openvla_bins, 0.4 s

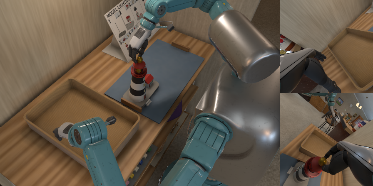R -7 -149 1037, -2 64 76, -73 51 -45, 5, tips 8 34 124, 19 64 125, 6 44 70. L -213 169 797, -4 64 77, 84 43 -32, 96, tips 15 12 123, 21 -106 124, 4 -106 125. Base. Camera 975, 4 -64 -77

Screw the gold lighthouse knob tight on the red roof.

128 128 128 128 128 128 40 128 117 130 126 139 130 128 128 128 128 128 128 128 128 128 255 128 128 128 128 128 128 128 128 128 128 128 128
